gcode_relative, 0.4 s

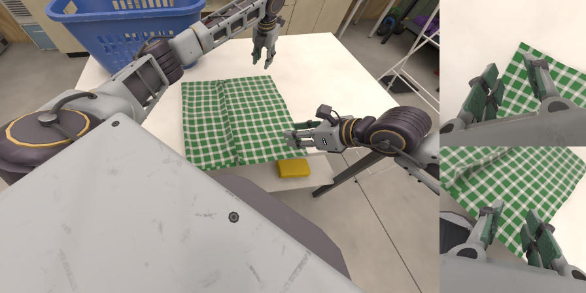R 472 51 100, 16 64 -75, 97 -26 -1, 41. L 761 333 94, 22 0 -98, 0 -100 0, 45. Camera 82 43 533, 42 33 -85, 61 -79 0

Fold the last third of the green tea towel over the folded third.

T1 G91 G1 X26.0 Y-28.9 Z-30.6 A2.4 B-1.0 C-0.6 S40.6
T2 G91 G1 X28.4 Y-27.3 Z-31.5 A-0.2 B2.0 C-0.1 S44.6
